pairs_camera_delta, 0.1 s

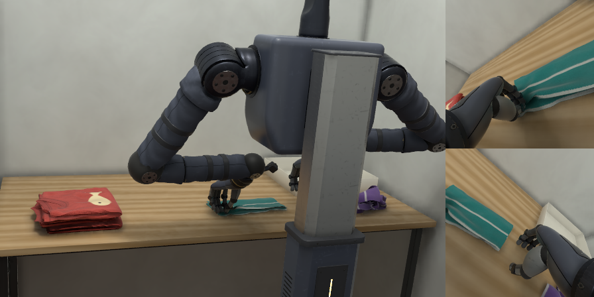R 250 136 1750, -12 97 22, -41 -25 88, 44, tips 15 17 125, 21 76 126, 4 77 125, -13 77 122, -28 79 109. L 9 191 1676, -13 93 35, 59 36 -73, 0, tips 16 -44 122, 21 -55 125, 4 -55 124, -13 -53 122, -28 -55 109. Base. Camera 610, 7 -97 -24

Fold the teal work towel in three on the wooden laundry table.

R: position x=+0 y=+0 z=+0 grip=-1 thumb thumb_x=+0 thumb_y=+0 thumb_z=+0 index index_x=+0 index_y=+0 index_z=+0 middle middle_x=+0 middle_y=+0 middle_z=+0 ring ring_x=+0 ring_y=+0 ring_z=+0 little little_x=+0 little_y=+0 little_z=+0 | L: position x=+0 y=-7 z=-2 rotation rx=-0.2 ry=+0.0 rz=-0.1 thumb thumb_x=+0 thumb_y=-2 thumb_z=+0 index index_x=+0 index_y=+1 index_z=+0 middle middle_x=+0 middle_y=+0 middle_z=+0 ring ring_x=+0 ring_y=+1 ring_z=+0 little little_x=+0 little_y=+1 little_z=+0 | base forward=+0 left=+0 turn_left=+0.0
